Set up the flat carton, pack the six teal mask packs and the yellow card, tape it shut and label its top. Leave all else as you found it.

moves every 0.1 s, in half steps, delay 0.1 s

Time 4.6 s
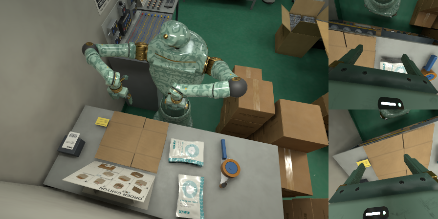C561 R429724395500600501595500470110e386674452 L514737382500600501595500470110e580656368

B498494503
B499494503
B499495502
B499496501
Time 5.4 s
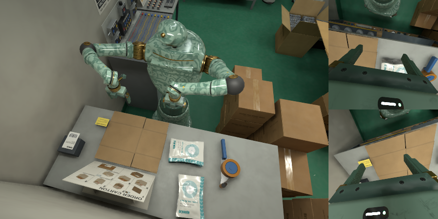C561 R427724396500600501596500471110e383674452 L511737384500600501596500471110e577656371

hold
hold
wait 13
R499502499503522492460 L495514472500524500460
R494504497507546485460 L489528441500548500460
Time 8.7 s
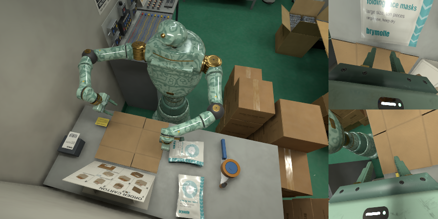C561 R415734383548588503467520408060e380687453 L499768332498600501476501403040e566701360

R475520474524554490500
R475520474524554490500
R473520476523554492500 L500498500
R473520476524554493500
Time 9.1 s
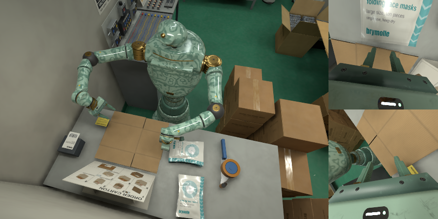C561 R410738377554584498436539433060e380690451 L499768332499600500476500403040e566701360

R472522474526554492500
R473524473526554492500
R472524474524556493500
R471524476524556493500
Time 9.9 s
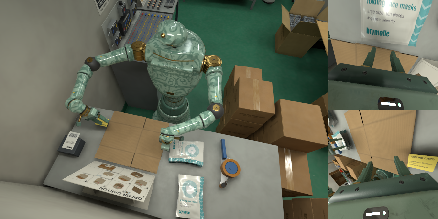C561 R397749365556581483421558519060e382695444 L499768332499600500476500403040e566700360

R468528479523556495500
R468526479523556495500
R469526477521556493500
R468526479518558493500
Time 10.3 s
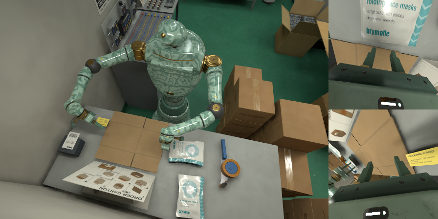C561 R391754361552582477436555554060e383697442 L499768332499600500476500403040e565700361

R469526480518558493500
R468524481517558494500
R470526481514558494500
R472522483511554494500
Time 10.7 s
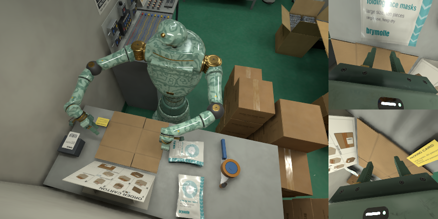C561 R384760357545584468468548582060e384700441 L499768332499600500476500403040e565700360

R483514491507536496500
hold
hold
hold
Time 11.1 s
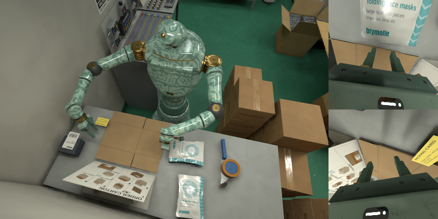C561 R380763354538585462492543590060e384701441 L499768332499600500476500403040e565700360

R500498500
R500502500 L500504500
R504528499 L499532501
R507556496 L499562501
R509568494 L497574500
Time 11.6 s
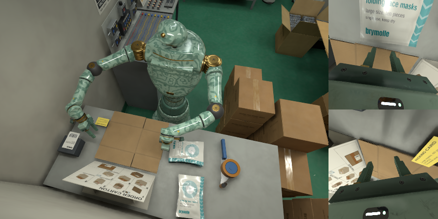C561 R380765354538585462492544590060e384702441 L499770332499600500476500403040e565702361

R507564496 L499570499
R509554497 L499558501
R510544499 L497544503
R506524500 L497524500
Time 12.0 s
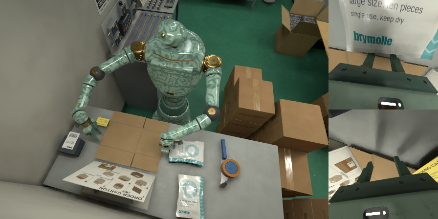C561 R382779353538585462492544590060e387709437 L499785332499600501476501403040e562711362

R503508500 L499510501
hold
hold
R506506500 L499508501
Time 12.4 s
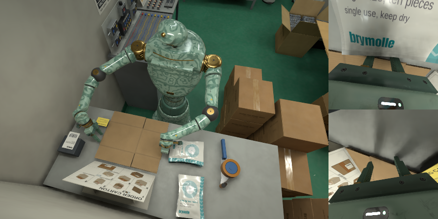C561 R382781353537585462492544590060e388710436 L498787332499600500476500403040e561712363

R510504499 L499506501
R518504496
R528504495 L497504503
R534504492
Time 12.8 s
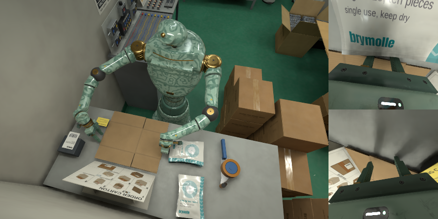C561 R384781353537585462491543590060e387710437 L498787332499600500476500403040e561712363

R533504490499500496500 L494504503
R528504492
R534502492
R541494490
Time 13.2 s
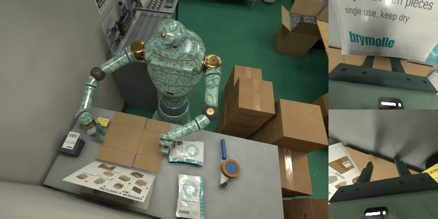C561 R387781352536585462491543590061e387710437 L499787332500600500477500403041e561712363

R545484489
R541468488
R538458488499500493500 L480504511503500509500
R540452489499500499500
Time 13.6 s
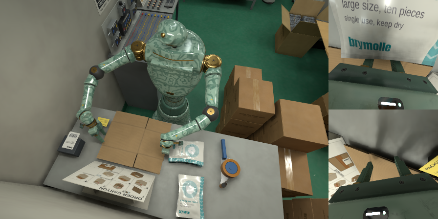C561 R390777351534586463489543590062e386707439 L500787331502600499476500403041e562712362

R541446488499500504500 L477504511504500513500
R544438488500502508500e494456503 L474502511504500516500
R545434486500502511500e497450500 L470502512505500520500
R550430485500500514500 L466500514505500523500
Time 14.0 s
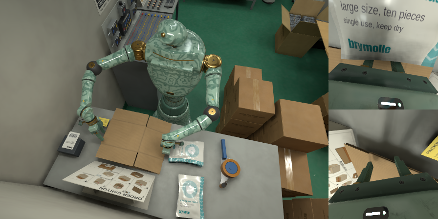C561 R393764350525590464484541590061e384699440 L500787331497600501476500403041e563712363

R552432485503500517500 L462500515505500526500
R562434484503502517500 L459496515508500528500e518510502
R571438484503502517500 L459490515508500531500
R582450481503502511500 L459482515507500533500
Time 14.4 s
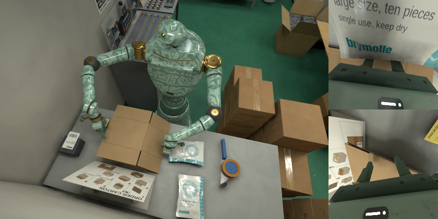C561 R402749348510593466477536591061e386688438 L497787332484599504477500403041e567714363

R586466480503502509500 L462474512507502533500
R585484481501502507500 L466472511508502531500
R578500482500502506500 L469476511508502526500
R560518486500502503500 L473482510506502517500
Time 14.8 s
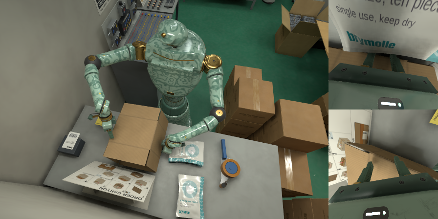C561 R420738344500595468473531591060e393678428 L493782334465593508477500403041e574716363

R538530490 L474488508503502511500
R517534494500500500500
hold
hold
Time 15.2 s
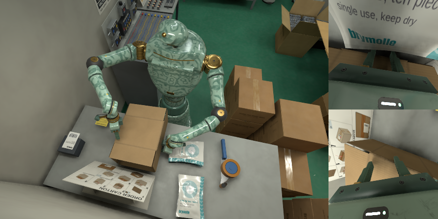C561 R425738343498595469473530592059e396677425 L493781334462592508477500403041e574717363

hold
R496534499507502499500 L484496504
R497534497516504502500 L487496504
R497532497521504504500 L491498503501502504500
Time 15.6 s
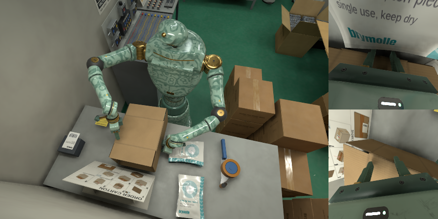C561 R425738343498596473473526593059e397676424 L492781334462592509477500403041e574717363

R497528497523504506500 L494498503
R497524500523504506500 L499496501
R497520500521502507500 L501496501
R499520501520502506500 L501496501
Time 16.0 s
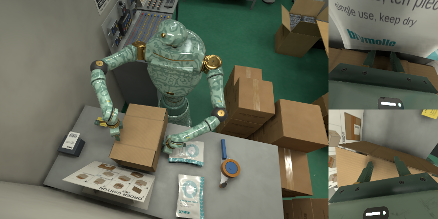C561 R425739342494599489474509596060e405675417 L493781334461592509477500403041e575717363

R499520501520504506500 L500494500
R497520503520504506500 L499494499
R497514503517502506500
R497516503513494504500 L501500499
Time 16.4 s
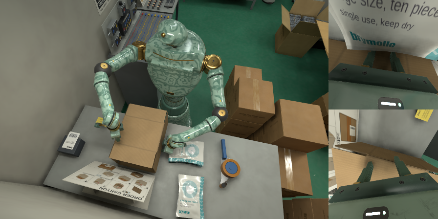C561 R425739342491600500475498597060e412674412 L493781334461591509476500403040e576717363

R494518500508482503500
R492518497504476501500
R490520496500474500500
R492524497492480497500
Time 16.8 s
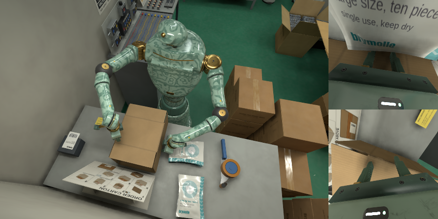C561 R424739341490600500463496593060e413674411 L494781334460591509476500403040e577717364

R494526500485486493500
R497528500479492490500
R499528499476496487500
R501528499476498487500
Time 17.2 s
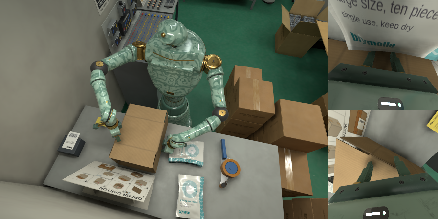C561 R424740341497599484455513588060e405676416 L494781334460591509476500403040e577717364

R503526497479498490500
R503524500485498493500
R501522499493498496500
hold
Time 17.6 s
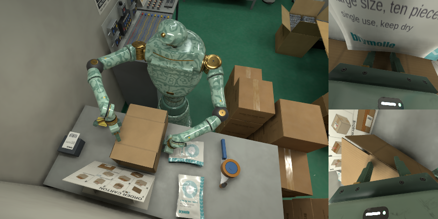C561 R425741341506594468455531584061e396680424 L494781334460591509476500403040e577717364

R500518500504500501500
L499502499
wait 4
L499502496
hold
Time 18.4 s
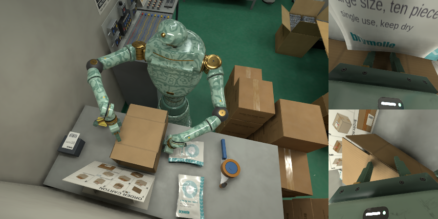C561 R425742340507594467455533583061e395681425 L494781334460591509476500403040e577717364

L499502499
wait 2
R499520501
Re507496493 L499502499e497494503
Le496492504
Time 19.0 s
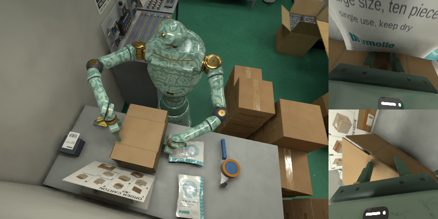C561 R425742340507594467455533583061e395681425 L493781334461591509476500403040e577717364

R496520501e510492493 L499502499e493490507
Re510492493 Le491490508
R497522500e511490492 Le489488511
Re513490490 L499504499e486486514
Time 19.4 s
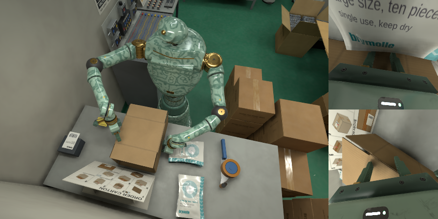C561 R425742340507594467455533583061e396679425 L493781334460591509476500403040e575715365

Re514488492 Le484482515
Re514486492 Le483480517
Re514486492 Le480480517
Re516486490 Le479480518
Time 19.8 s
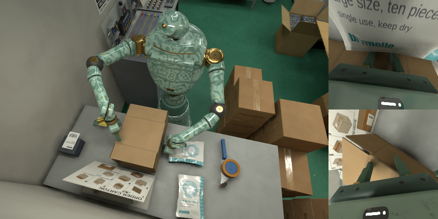C561 R425742340507594467455533583061e397675425 L494781334461591510476500403040e572711368

Re517486492 Le477480520
Re517486492 L497502497e474478520
Re517486492 Le472478520
Re517488492 Le472478520
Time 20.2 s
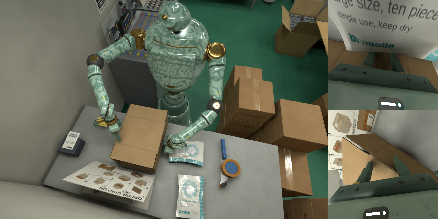C561 R425742340507594467456533583061e400671424 L494781334461591510476500403040e567707372

R497520503e517488492 L497500497e470478521
Re518490490 Le466478522
Re518490490 Le463476522
Re517492492 L497500500e464478521
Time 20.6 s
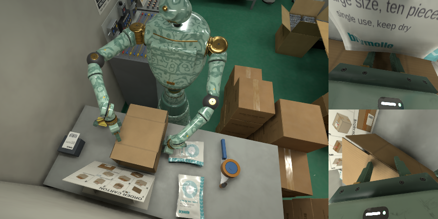C561 R425742340507594467456533583061e402667424 L494781334461591510476500403040e561702376

Re516496493 Le469482517
Re514498492 L496500499e472486514
R497518500 Le477490511
L497498497501500501500
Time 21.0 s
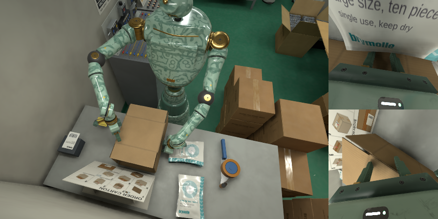C561 R425742340507594467456533583061e404665424 L494781334461592509476500403040e554698380

L497500497
hold
hold
L503488497
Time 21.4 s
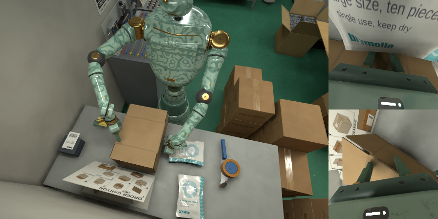C561 R425742340507594467456533583061e404664424 L494781334461591510476500403040e552698381

L511470494
L527440490
L538418490499496499516
L541426502493480499500e616456473
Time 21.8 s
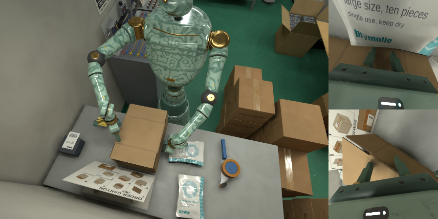C561 R425742340507594467456533583061e404664424 L496775333460591510476500403040e561696377

L537450517486462500500
L536472537483452503500
L539484551482448507500
L542496563483448511500
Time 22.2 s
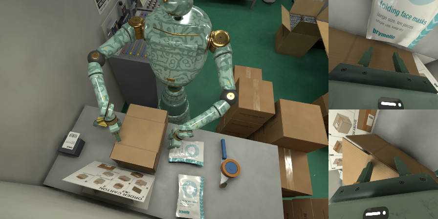C561 R425742340507594467456533583061e404664424 L505762338460591488504488401056e590687375

L539508574483448514500
L535518581481450515500
L530522582480450517500
L525528585480452520500
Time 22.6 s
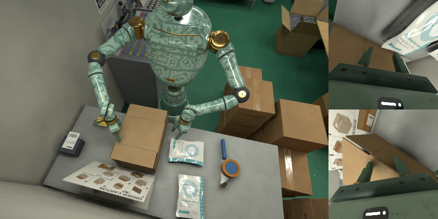C561 R425742340507594467456533583061e404664424 L512763352460585465536479409056e601692381

L518530586480454522500
L509530586477454525500
L501526586476454527500
L488516582476456529500
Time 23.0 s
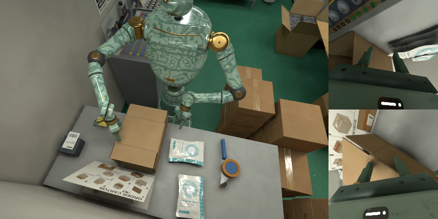C561 R425742340507594467456533583061e404664424 L516768371463571440567476430056e606711397

L478504569477458531500
L481500544483472522500
L493500518491488508500
R499518501
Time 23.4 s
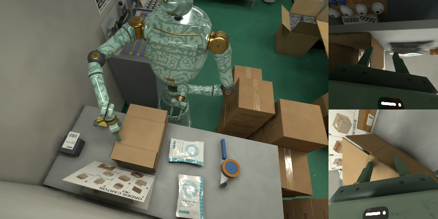C561 R425742340507594467456533583061e404664424 L513769385469554422587483454056e600726416

hold
hold
hold
L499502496
R499520501 L499504496
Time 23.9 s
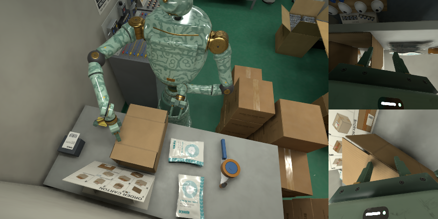C561 R425742340507594467456533583061e404664424 L513770386470553421588483456056e599727417

Re513502493 Le496488499
Re516500493 Le494480500
Re518498490 Le493474501
R499522501e520496492 Le493472501
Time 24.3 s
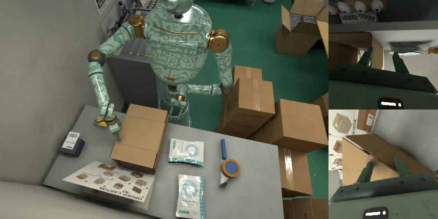C561 R425742340507594467456533583061e405664424 L513770385470553421588483456056e599725417

Re521494490 Le491468503
Re524494490 Le490466504
Re526496492 Le487464504
Re528496492 Le487462504
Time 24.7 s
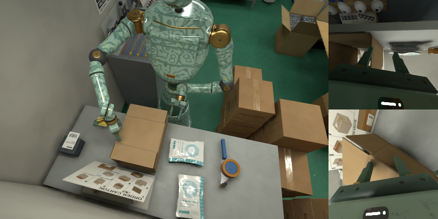C561 R425742340507594467456533583061e407661423 L513770386470553421588483456056e597718418

Re528494492 Le486462506
Re531494492 L500502497e486462506
Re531496492 Le484462504
R497520503e534498492 Le482464504
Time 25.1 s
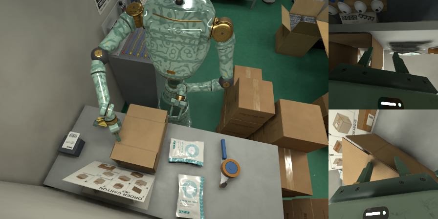C561 R425742340508594467456533583061e411658422 L513770386470553421588483455056e594711419

Re534498492 L499500496501498501500e483466506
Re533500493 Le484472504
Re530502493 L499500499e487478504
Re527504493 L499498499e491482503
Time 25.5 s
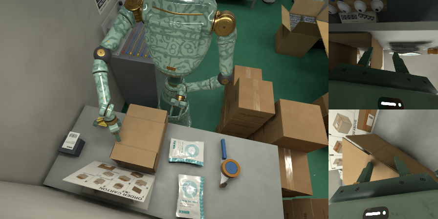C561 R425742340508594467456533583061e416656422 L513770385470553421588484456056e590704420

R499518504 Le494486503
hold
hold
hold
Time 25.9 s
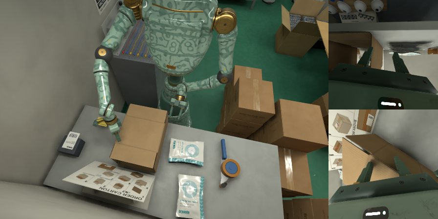C561 R425742340508594467456533583061e418655422 L513770386470553421588484456056e589701420

hold
L496494496499498501500
L479468498491488511500
L458438502486478523500
L445422498481474530500
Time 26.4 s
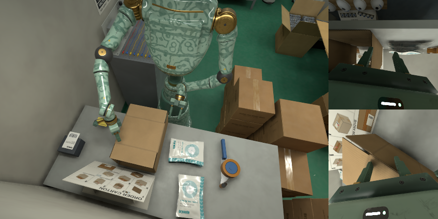C561 R425742340507594467456533583061e418655422 L512767385471550418590485459056e588702422

L445426487480474531500e449514528
L461460469486484520500
L476498453
L485516445499500501500
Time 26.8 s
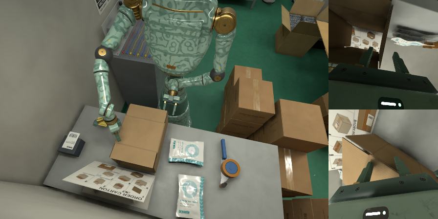C561 R425742340507594467456533583061e418655422 L501754383477535409597499476056e579704427

L488518448500500500460
L492512466500500500460
L496506487500500500460
L499500499500500500482
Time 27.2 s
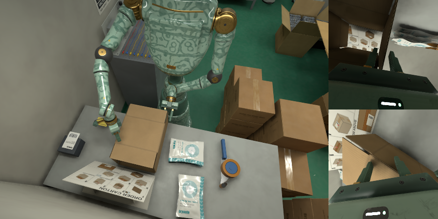C561 R425742340507594466456533583061e418655422 L499757374478534409597499476018e574703423

L499500499
hold
hold
hold
R497498503
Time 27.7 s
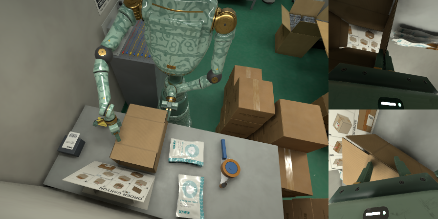C561 R425742340507594466456533583061e418655422 L499757374478534409597500476003e574704423

R493474504
R482442504
R469418508
R449418514
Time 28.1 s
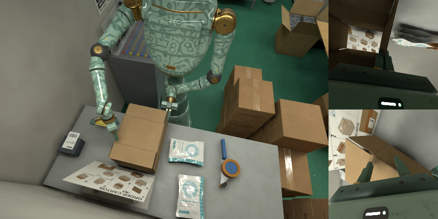C561 R422734341506595468455531584060e414651422 L499757373478534408597499476003e574704423

R432436519500502500496
R416484523497514497500
R411532529493526493500
R411562535490536490500
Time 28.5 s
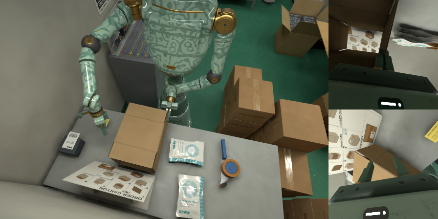C561 R407726345505594467461533586056e404643428 L499757373478534408597499476003e574703423

R415566536487540490500
R418568539486544489500
R423570542483546486500
R433570549482550481500
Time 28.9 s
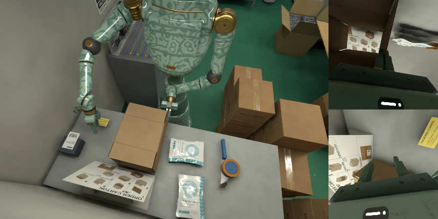C561 R390740352501591458491542590056e400653436 L499757373478534408597499476003e574704423

R442566555479554479500
R454560562478554477500
R468552565478552474500
R482542565479548476500
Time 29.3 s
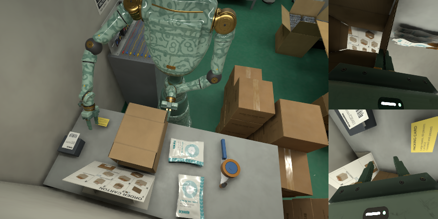C561 R378753364496584445531553579056e397662448 L499757373478534408597499476003e574704423

R492532564480542477500
R504526561482536476500e487526572
R511518559482534476500e498548595
R511512559483534477500
